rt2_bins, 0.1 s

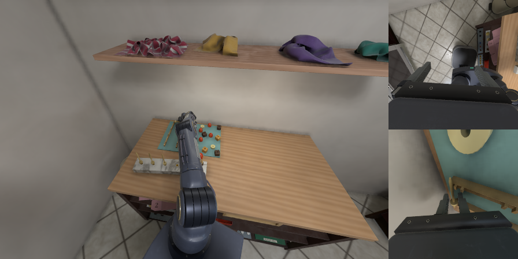R 508 -809 836, 66 -31 -69, -19 82 -54, 22. L 371 245 1285, 0 0 -100, 0 -100 0, 110. Base. Head -64 43. Camera 8 -76 1576, 32 -65 -69, -90 -44 0

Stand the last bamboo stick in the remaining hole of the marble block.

0 128 128 128 128 128 128 255 128 128 128 128 128 128 0 128 128 128 128 128
